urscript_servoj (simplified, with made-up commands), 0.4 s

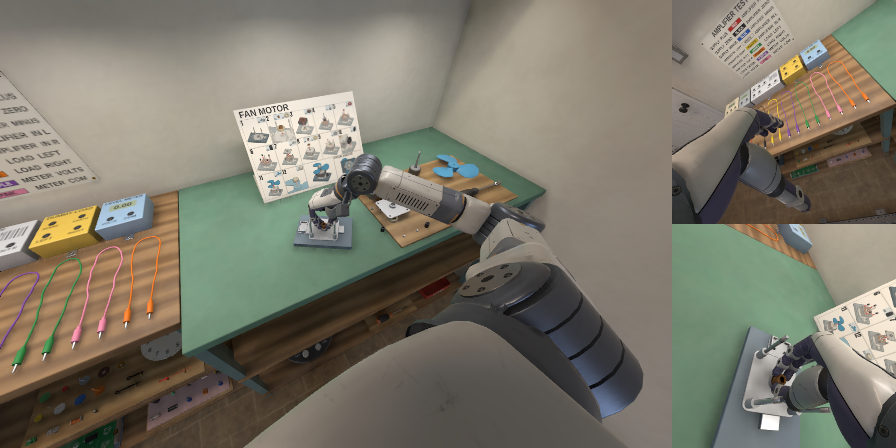R joints 26 62 -26 116 65 -65 1, 507 -289 42, 3 -4 -100, 82 57 0, 7, tips 15 34 124, 24 56 125, 6 58 125, -10 43 56, -22 42 51. L joints 89 97 -51 127 94 -89 31, 380 400 304, 0 0 -100, -100 0 0, 96, tips 15 12 123, 21 -106 124, 4 -106 125, -13 -107 122, -28 -104 102. Torso joints 619. Base. Camera 114 -47 531, 55 -40 -73, -59 -81 0
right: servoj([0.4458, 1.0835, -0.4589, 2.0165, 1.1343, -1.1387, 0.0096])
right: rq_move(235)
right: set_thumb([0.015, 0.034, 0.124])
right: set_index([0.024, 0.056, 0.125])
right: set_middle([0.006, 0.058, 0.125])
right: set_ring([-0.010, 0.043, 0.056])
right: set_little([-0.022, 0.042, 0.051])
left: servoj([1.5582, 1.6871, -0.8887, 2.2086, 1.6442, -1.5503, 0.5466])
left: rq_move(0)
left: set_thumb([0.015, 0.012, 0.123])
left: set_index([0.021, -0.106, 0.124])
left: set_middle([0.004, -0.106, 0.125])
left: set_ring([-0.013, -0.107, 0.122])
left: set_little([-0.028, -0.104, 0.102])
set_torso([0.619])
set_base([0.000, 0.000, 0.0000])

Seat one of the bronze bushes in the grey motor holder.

right: servoj([0.3829, 1.1137, -0.4276, 2.0379, 1.1312, -1.0527, 0.0076])
right: rq_move(255)
right: set_thumb([0.017, 0.042, 0.122])
right: set_index([0.022, 0.052, 0.124])
right: set_middle([0.006, 0.054, 0.123])
right: set_ring([-0.011, 0.042, 0.057])
set_base([0.000, 0.000, -0.0001])
